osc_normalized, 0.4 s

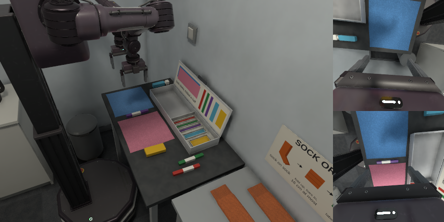R 345 69 202, 0 0 -100, 100 0 0, 110. L 344 276 202, -1 0 -100, -100 0 1, 110. Base. Camera 56 -884 847, 34 68 -65, 90 -43 3

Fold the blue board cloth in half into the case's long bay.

[0.003, 0.000, -0.258, 0.000, 0.000, 0.000, -1.00, -0.005, 0.001, -0.257, 0.000, 0.000, 0.000, -1.00, 0.000, 0.000, 0.000]
